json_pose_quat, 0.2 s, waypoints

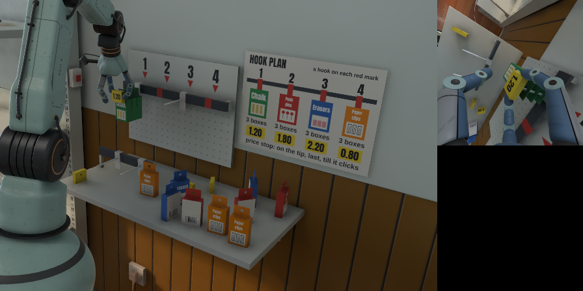R 452 229 283, 28 19 -94, 96 -2 28, 56, tips 0 -43 147, 29 14 149, -30 14 149. Base. Camera -575 -799 626, 81 48 -34, 53 -85 6
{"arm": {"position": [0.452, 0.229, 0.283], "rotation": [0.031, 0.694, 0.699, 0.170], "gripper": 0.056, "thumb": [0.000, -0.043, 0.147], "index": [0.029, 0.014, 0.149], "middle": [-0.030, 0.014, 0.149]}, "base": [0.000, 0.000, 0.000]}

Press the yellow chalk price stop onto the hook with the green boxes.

{"arm": {"position": [0.456, 0.229, 0.283], "gripper": 0.041, "index": [0.019, 0.013, 0.147], "middle": [-0.020, 0.012, 0.147]}}
